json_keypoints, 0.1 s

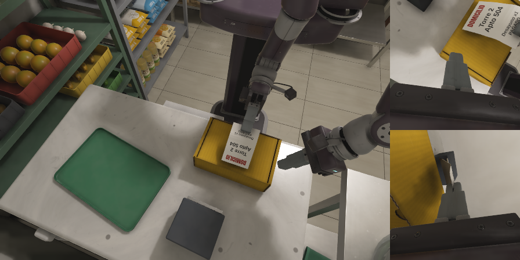R 444 22 147, 98 -7 -20, 20 -1 98, 0. L 523 132 155, 18 -54 -82, -95 -32 1, 0. Base. Camera 770 -11 682, -46 -17 -87, -30 95 -3
{"right": {"points": [326.4, 30.6, 171.7, 441.5, 21.8, 137.3, 445.6, 21.7, 157.2]}, "left": {"points": [501.8, 197.3, 253.6, 513.7, 129.1, 155.1, 532.6, 135.5, 155.0]}, "base": [0.0, 0.0, 0.000]}

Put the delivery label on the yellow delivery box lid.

{"right": {"points": [326.3, 30.3, 171.3, 441.3, 21.4, 136.7, 445.5, 21.3, 156.6]}, "base": [0.0, -0.1, 0.000]}
